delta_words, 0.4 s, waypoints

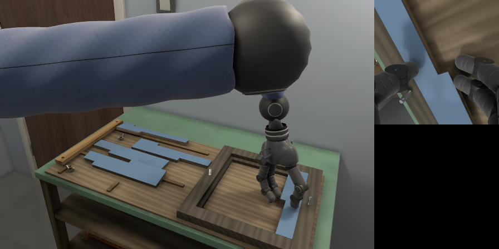R 280 598 692, 19 95 -23, -53 30 79, 47, tips 0 -35 176, 15 34 178, -15 35 178. Base. Camera 648, 1 47 88, 100 -1 0

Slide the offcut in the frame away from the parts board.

R left 3 up 1 away 1 tipaway 0 close 1i500500500m500499500 B500500500
